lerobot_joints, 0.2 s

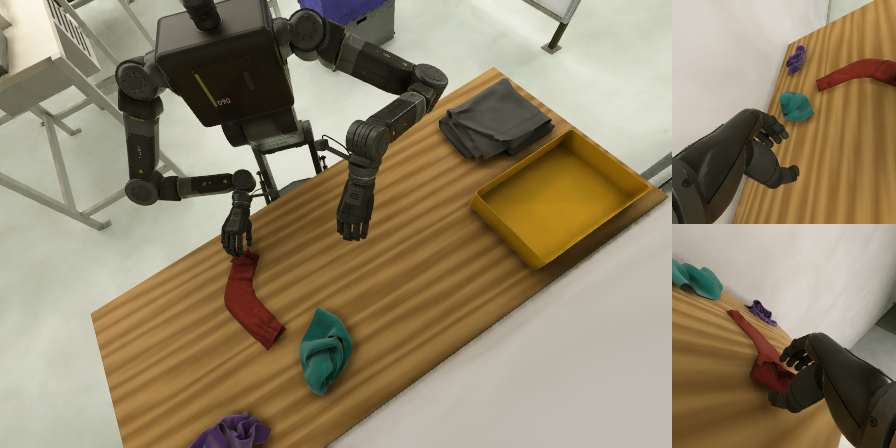R joints 30 33 -94 113 -41 -103 105, 366 -138 840, 56 -19 -81, 76 -26 59, 48, tips 15 15 125, 21 78 125, 4 78 126, -13 78 122, -28 81 109. L joints 53 56 -41 114 68 -77 14, 463 228 1068, 0 0 -100, -85 53 0, 45, tips 15 -17 125, 21 -77 125, 4 -77 125, -13 -76 121, -27 -79 109. Torso joints 374. Base. Camera 793 225 1786, -42 -5 -91, 18 97 -14
{"right_j1.pos": 30.3, "right_j2.pos": 32.5, "right_j3.pos": -93.8, "right_j4.pos": 112.9, "right_j5.pos": -41.5, "right_j6.pos": -103.2, "right_j7.pos": 104.9, "right_grip.pos": 50, "right_thumb_x.pos": 15.0, "right_thumb_y.pos": 15.2, "right_thumb_z.pos": 124.8, "right_index_x.pos": 21.4, "right_index_y.pos": 78.2, "right_index_z.pos": 125.2, "right_middle_x.pos": 4.0, "right_middle_y.pos": 78.3, "right_middle_z.pos": 125.6, "right_ring_x.pos": -12.7, "right_ring_y.pos": 78.4, "right_ring_z.pos": 122.0, "right_little_x.pos": -27.7, "right_little_y.pos": 80.8, "right_little_z.pos": 109.3, "left_j1.pos": 53.4, "left_j2.pos": 55.8, "left_j3.pos": -41.3, "left_j4.pos": 113.8, "left_j5.pos": 68.4, "left_j6.pos": -76.8, "left_j7.pos": 14.0, "left_grip.pos": 47, "left_thumb_x.pos": 15.1, "left_thumb_y.pos": -16.7, "left_thumb_z.pos": 124.5, "left_index_x.pos": 20.9, "left_index_y.pos": -76.6, "left_index_z.pos": 125.5, "left_middle_x.pos": 4.4, "left_middle_y.pos": -76.5, "left_middle_z.pos": 124.9, "left_ring_x.pos": -12.6, "left_ring_y.pos": -76.5, "left_ring_z.pos": 121.5, "left_little_x.pos": -27.4, "left_little_y.pos": -78.7, "left_little_z.pos": 109.3, "t1.pos": 373.8, "forward.pos": 0.0, "left.pos": 0.0, "turn_left.pos": 0.0}

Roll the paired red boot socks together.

{"right_j1.pos": 29.8, "right_j2.pos": 32.3, "right_j3.pos": -93.6, "right_j4.pos": 110.9, "right_j5.pos": -41.5, "right_j6.pos": -101.7, "right_j7.pos": 106.1, "right_grip.pos": 50, "right_thumb_x.pos": 14.9, "right_thumb_y.pos": 14.9, "right_thumb_z.pos": 124.7, "right_index_x.pos": 21.4, "right_index_y.pos": 78.2, "right_index_z.pos": 125.2, "right_middle_x.pos": 4.1, "right_middle_y.pos": 78.3, "right_middle_z.pos": 125.5, "right_ring_x.pos": -12.4, "right_ring_y.pos": 77.7, "right_ring_z.pos": 122.0, "right_little_x.pos": -27.6, "right_little_y.pos": 80.4, "right_little_z.pos": 109.2, "left_j1.pos": 53.4, "left_j2.pos": 55.7, "left_j3.pos": -41.3, "left_j4.pos": 113.7, "left_j5.pos": 68.4, "left_j6.pos": -76.8, "left_j7.pos": 14.0, "left_grip.pos": 46, "left_thumb_x.pos": 15.2, "left_thumb_y.pos": -16.5, "left_thumb_z.pos": 124.1, "left_index_x.pos": 20.9, "left_index_y.pos": -75.9, "left_index_z.pos": 125.4, "left_middle_x.pos": 4.6, "left_middle_y.pos": -77.3, "left_middle_z.pos": 125.3, "left_ring_x.pos": -12.8, "left_ring_y.pos": -76.9, "left_ring_z.pos": 121.7, "left_little_x.pos": -27.7, "left_little_y.pos": -78.7, "left_little_z.pos": 109.8, "t1.pos": 373.9, "forward.pos": 0.0, "left.pos": 0.1, "turn_left.pos": 0.0}
